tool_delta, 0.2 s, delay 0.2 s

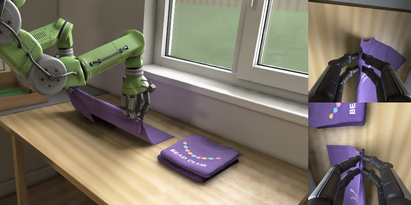R -34 384 972, 10 99 10, -67 14 -73, 0, tips 18 -3 147, 18 13 147, -18 12 147, -18 -5 147. L -337 386 1251, 9 99 10, 68 -13 73, 0, tips 18 8 146, 18 -9 146, -18 -8 147, -18 9 147. Base. Camera 513, 2 32 95, 100 -7 0

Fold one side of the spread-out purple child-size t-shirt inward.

R499527523505500500499t500531477i500456469m500455468r500541467 L500475523494500500499t500470481i500542469m500543468r500459470 B500500500
